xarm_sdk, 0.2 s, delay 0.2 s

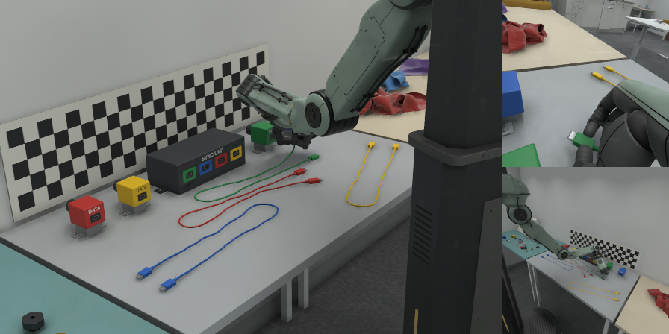R 733 -99 27, 39 -15 -91, -37 -93 0, 4, tips 23 38 127, 24 70 130, 8 52 80, -13 49 71. Base. Camera -908 787 744, 84 -38 -39, -43 -90 -3
arm.set_servo_cartesian([732.9, -99.1, 26.8, -179.8, -24.6, -21.9])
arm.set_gripper_position(27)
arm.move_thumb(22.7, 38.4, 127.2)
arm.move_index(24.4, 70.3, 129.6)
arm.move_middle(8.0, 52.2, 79.9)
arm.move_ring(-13.2, 49.2, 71.3)
base.move(0.0, 0.0, 0.0)

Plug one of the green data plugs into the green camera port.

arm.set_servo_cartesian([718.5, -96.1, 40.4, -179.9, -24.9, -0.6])
arm.set_gripper_position(0)
arm.move_thumb(23.7, 47.0, 123.7)
arm.move_index(26.1, 61.3, 125.1)
arm.move_middle(8.0, 53.2, 76.3)
arm.move_ring(-13.7, 51.2, 67.9)
base.move(0.2, 0.0, 0.0)
